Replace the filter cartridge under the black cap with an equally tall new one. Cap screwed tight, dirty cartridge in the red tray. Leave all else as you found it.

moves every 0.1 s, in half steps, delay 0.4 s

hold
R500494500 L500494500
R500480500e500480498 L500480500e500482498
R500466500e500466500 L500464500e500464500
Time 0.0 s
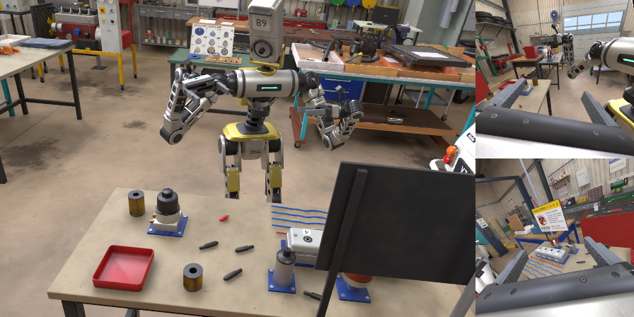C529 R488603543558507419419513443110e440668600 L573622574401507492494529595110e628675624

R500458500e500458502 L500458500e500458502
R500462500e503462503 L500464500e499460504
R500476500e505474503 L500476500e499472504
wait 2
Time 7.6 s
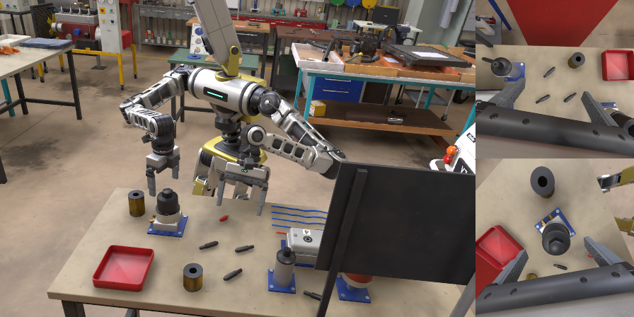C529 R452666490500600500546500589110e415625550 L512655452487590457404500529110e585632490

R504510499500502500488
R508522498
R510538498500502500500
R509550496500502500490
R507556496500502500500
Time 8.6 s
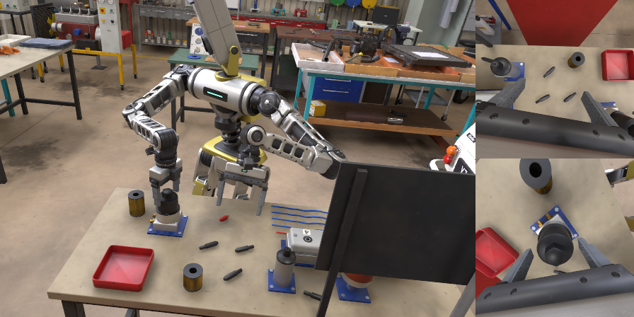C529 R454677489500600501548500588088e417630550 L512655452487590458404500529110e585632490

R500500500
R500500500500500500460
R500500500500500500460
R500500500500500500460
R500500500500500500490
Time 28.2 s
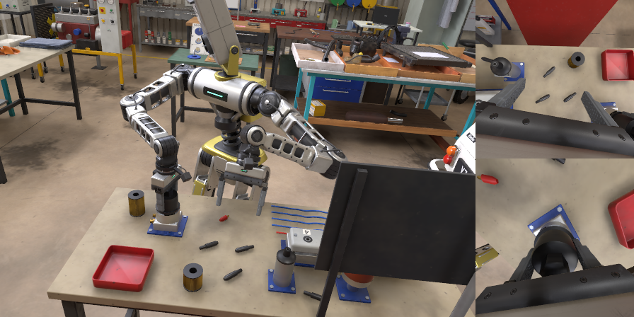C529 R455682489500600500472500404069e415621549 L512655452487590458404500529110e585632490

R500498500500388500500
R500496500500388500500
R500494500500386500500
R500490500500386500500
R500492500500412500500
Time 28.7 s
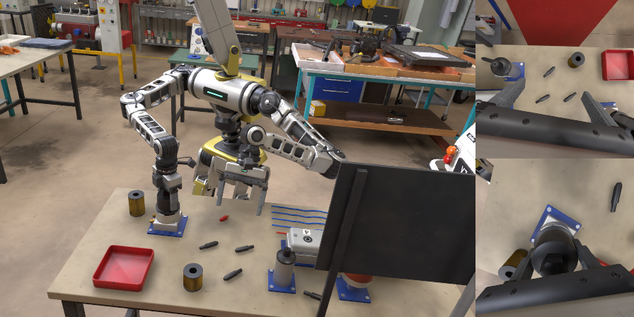C529 R455681489500600500571500429069e415619549 L512655452487590458404500529110e585632490

R500498500500456500500
hold
hold
R500486500 L490502509500504500486
R502472500 L474502519500510500500
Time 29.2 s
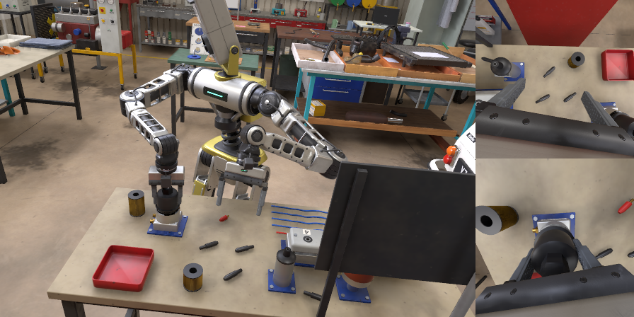C529 R455680489500600500599500515069e414617549 L512655452487590458404500529110e585632490

R500450500 L450504533499518502500
R498432500 L430508548497528503500
R485414508499502502500 L412510561497534503500
R467410518495504503500 L402510570497538503500e430530476
R435440537491506506500 L398510573497540503500e428520475
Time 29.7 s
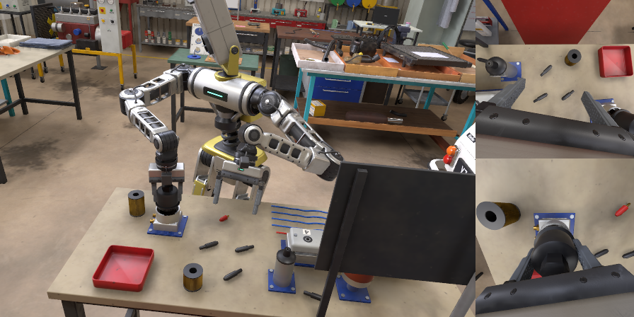C529 R455676489500600500599500515069e414616549 L508655454485590458406500534110e583633489

R406480552488510509500 L398510573497542503500e421526482
R391502560484510510500 L397510573497540503500e415530488
R391504560484510512500 L400512572497538505500
R394506561484510512500 L411520565497532503500
R394506561484512512500 L427528555499524502500
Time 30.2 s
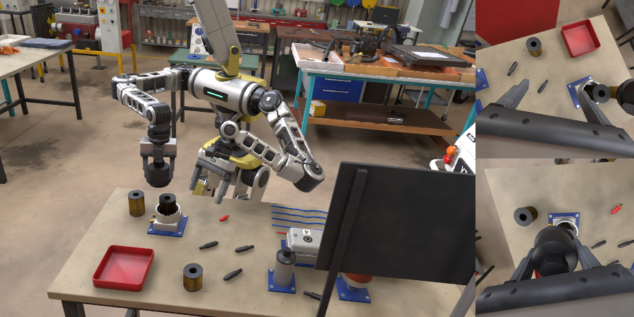C529 R442658497495600493599506510069e401605558 L481658474468588464426500567096e562643483

R391504560484512510500 L449526537499512502500
R391504560484510510500 L474522521500504502500
R394504561484510512500 L490512509
R396502561484510512500 L497504503
R402502555486510512500 L500502500
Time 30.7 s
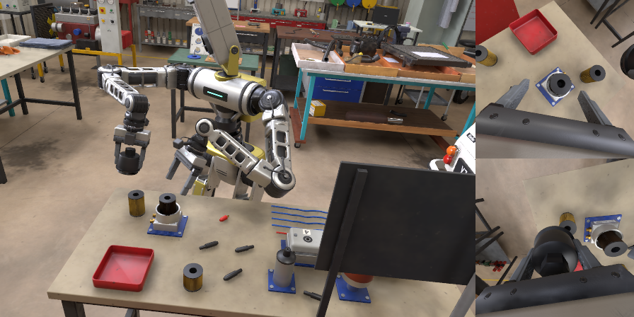C529 R415659512484597479599516500069e385605580 L460663489458586472444500583096e545649483

R413502548488510509500
R437502536491506506500
R462500522495504503500
R483500508
hold
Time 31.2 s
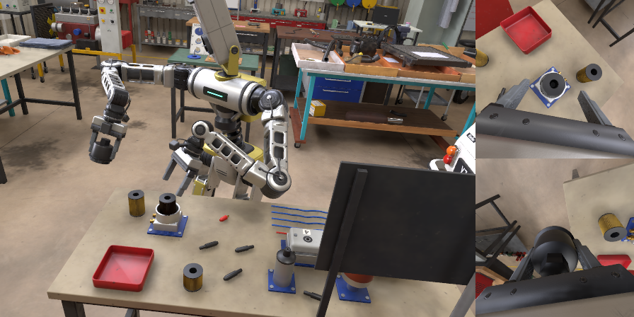C529 R387660528472590468596525488069e378607611 L458666491457586472445500583096e542651484

R500500500500500502500 L500500500
hold
hold
R500498500 L498510499500500500490
L495522497
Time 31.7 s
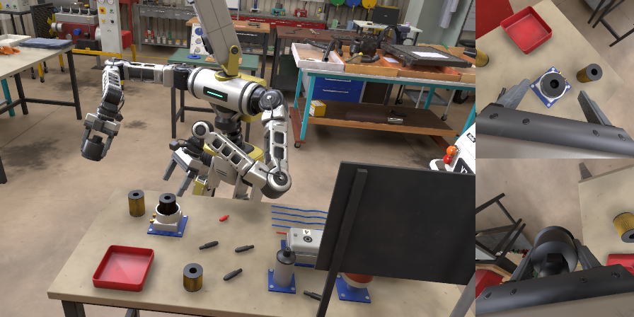C529 R380660532469589466595527484069e378608620 L458666491457586472445500583096e542651484

L490540492
L485554491500500500490
L485558491
L485554491
L490542492
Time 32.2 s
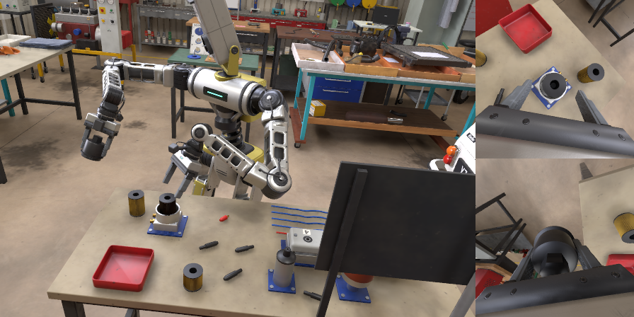C529 R380660532469588466595528484069e378608620 L456670490457586472445500583086e543652485

L493528496
L498512499
L500504500
hold
L500500500498500500460
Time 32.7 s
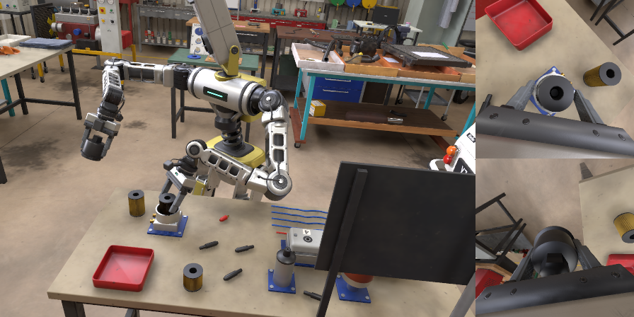C529 R380660532469588466595528484069e378608620 L453683488457586472445500583076e544656488

L500500500498500500460
L500500500500500500460
L500500500502500500490
L500500500500500500490
L500500500500500500490
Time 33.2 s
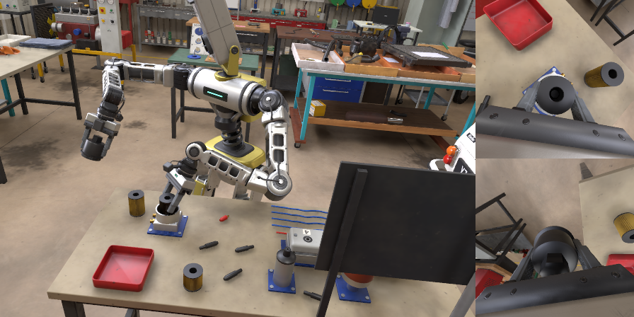C529 R380660532469588466595528484069e378608620 L453684488457586471445500583055e544656488

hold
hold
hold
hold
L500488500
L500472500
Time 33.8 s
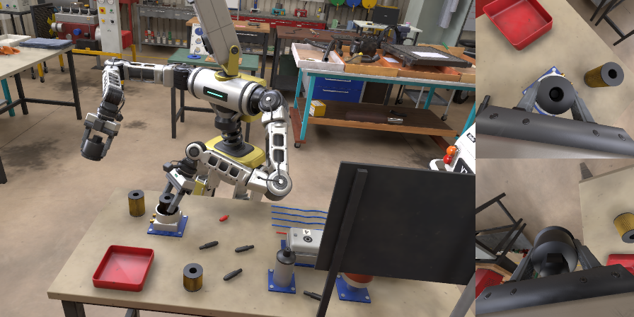C529 R380660532469588466595528484069e378608620 L453684488457586472445500583055e544656488

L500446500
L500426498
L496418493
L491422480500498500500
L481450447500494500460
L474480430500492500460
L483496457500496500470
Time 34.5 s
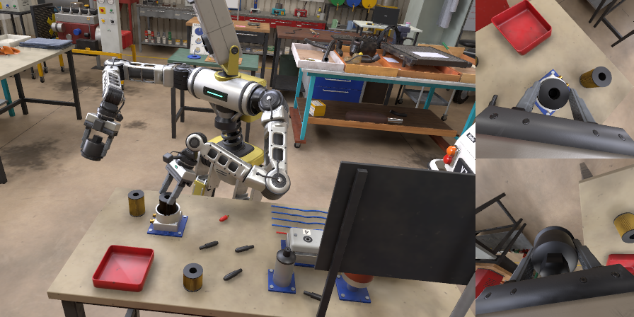C529 R380660532469588466595528484069e378608620 L453671488457586472445500583056e540651485

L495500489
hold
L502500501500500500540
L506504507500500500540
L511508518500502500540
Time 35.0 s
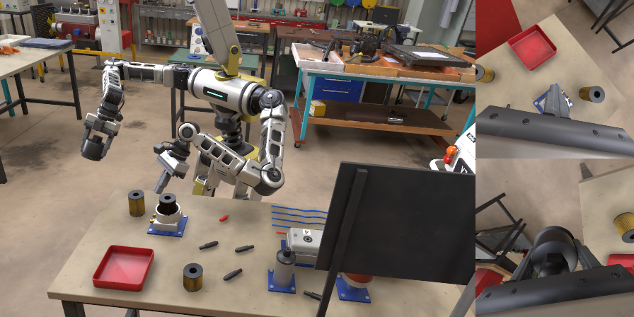C529 R380660532469589466595528484069e378608620 L449662477458586470442500581000e535646482

L520514532500504500540
L528518545500504500540
L531520550500504500517
L528518547
L520514532500502500500
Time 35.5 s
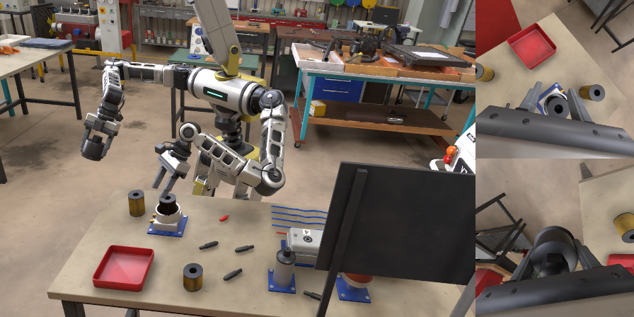C529 R380660532469589466595528484069e378608620 L450662479458586471442500582050e536647482

L513510519
L506504509
hold
hold
L500502500500500498490
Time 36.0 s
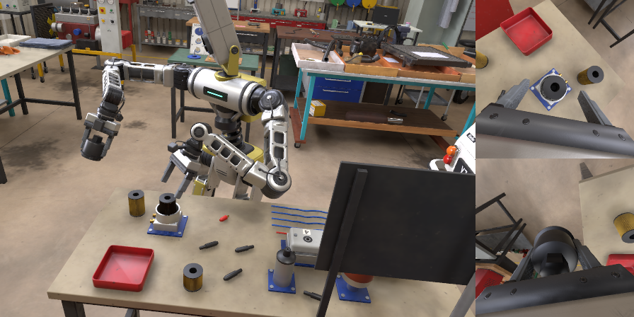C529 R380660532469588466595528484069e378608620 L457667490457586472445500583096e542651484

L498510499
L493520496
L488534495
L485546491500500500490
L485552489
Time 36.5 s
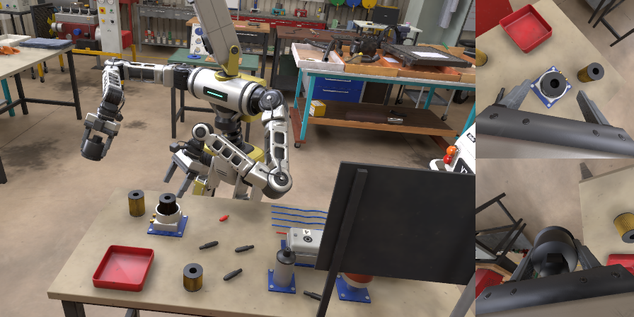C529 R380660532469588466595528484069e378608620 L458668491457586472445500583086e543651485

L487550491
L492538494
L495524497
L498512499
hold
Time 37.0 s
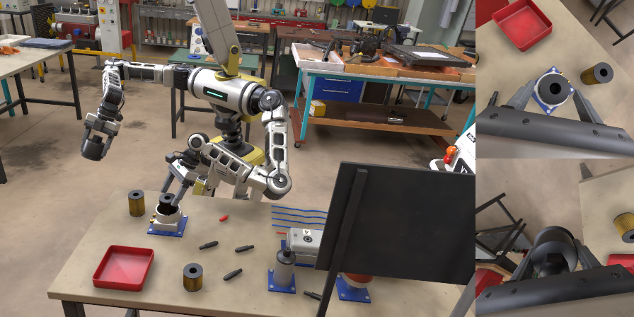C529 R380660532469588466595528484069e378608620 L454679489458586472445500583076e544655487

L500500500
L500498500500500500460
L500498500500500500460
L500500500500500502460
L500500500500500500490
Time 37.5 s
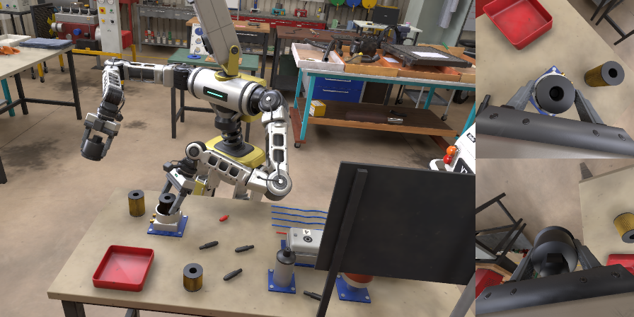C529 R380660532469588466595528484069e378608620 L453684488457586471445501584076e544656488

L500500500500500500490
L500500500500500500490
hold
L500500500
hold
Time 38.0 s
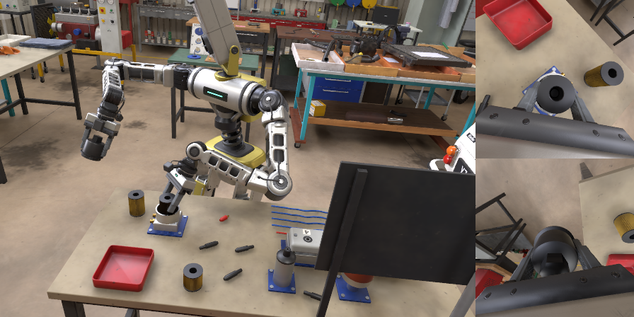C529 R380660532469588466595528484069e378608620 L453684488457586472445500584054e544656488

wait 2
L500488500
L500472500
L500446500
L500426498
L496418491
L491422480500498500500
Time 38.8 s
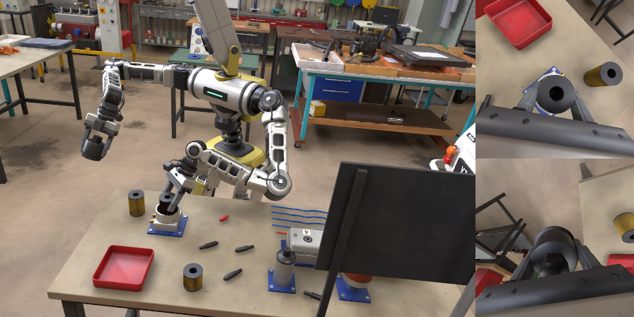C529 R380660532469588466595528484069e378608620 L453682488457586472445500584054e544656488

L479448448500494500500
L466480414500490500500
L460500397500488500500
L459506393500488500500
L459508393499488502500
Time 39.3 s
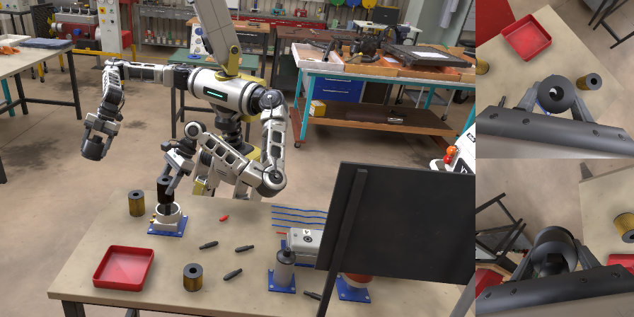C529 R380660532469588466595528484069e378608620 L452663485457586471444500583054e538649483

L459510393499486502500
L461522394498486500500
L463536402498488500500
L473554426498492500500
L485566454498496500500
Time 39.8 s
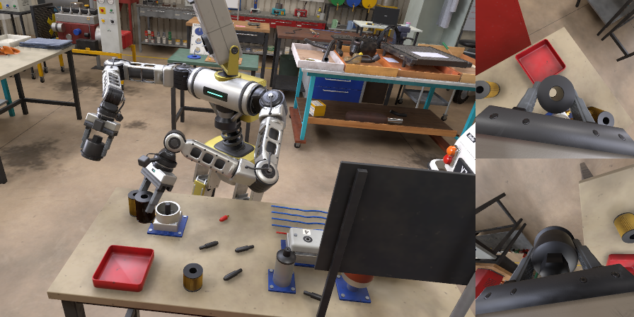C529 R380660532468588466595528484069e378608620 L441663457461586467435500576054e530643480

L493558479498498500500
L498538492
L500518500
hold
L500502500
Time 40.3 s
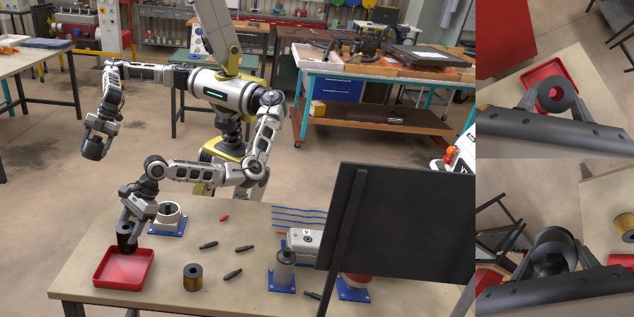C529 R380660532469588466595528484069e378608620 L433677437464586464429500571054e520641482

hold
L500502500
L500514500
L500528498
L500546498
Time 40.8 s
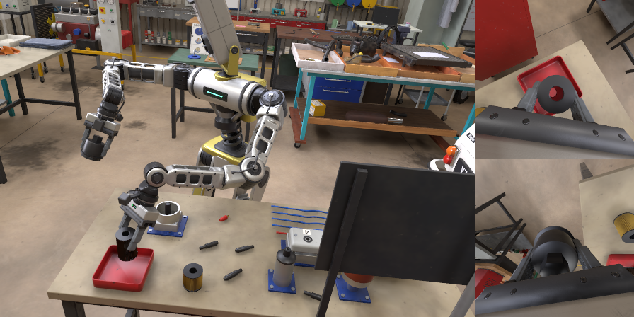C529 R380660532469588466595528484069e378608620 L433680437464586464429500571054e520642483

L500556498
L500546500
L500526500
L500512502
L500506502500500500524
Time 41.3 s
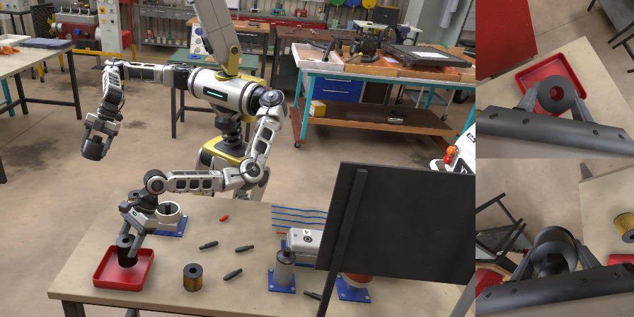C529 R380660532469588466595528484069e378608620 L433687437464586464429500571054e519644484

hold
hold
hold
hold
hold
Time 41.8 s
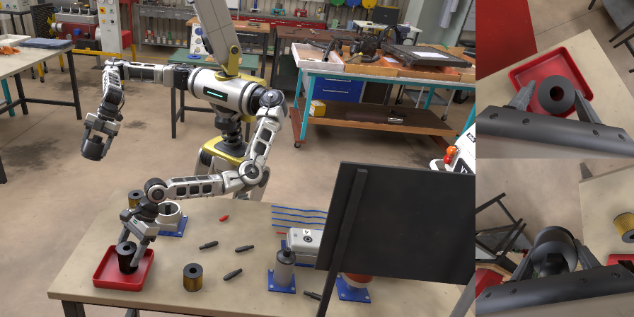C529 R380660532469588466595528484069e378608620 L433693437464586464429500571078e519646485

L502486501
L505470505
L511444510
L515422517e519488487
L515404529500502500500
L513404546500506500518
L504430575501514498500
L492464601503520497500
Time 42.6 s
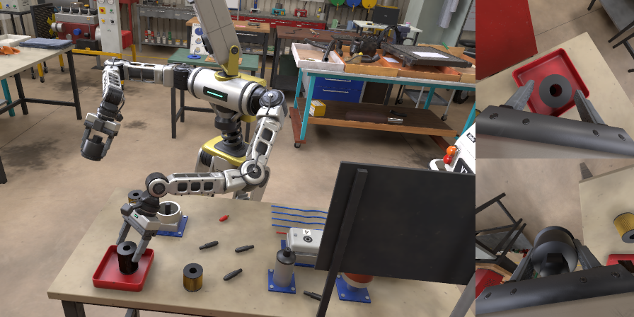C529 R380660532469589466595528484069e378608620 L434686438464586464429500571078e521645484

L483488615503524497500
L481502622501526498500
L479506623501526498500
L478506621501528498500
L478508621501528498500
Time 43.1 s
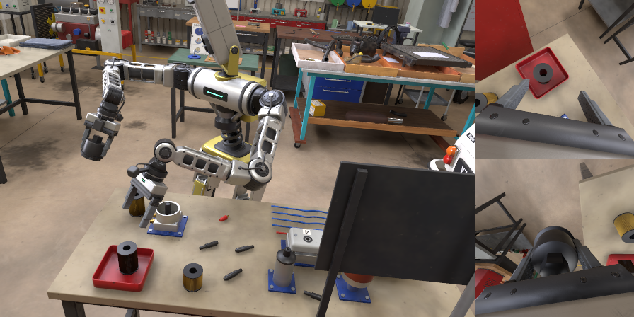C529 R380660532469588466595528484069e378608620 L436666454461586468436500577096e525642481

L482512618502526500500
L484524603502520500500
L487536581502512500500e481530530
L491536554500506500500
L495526528500504500500
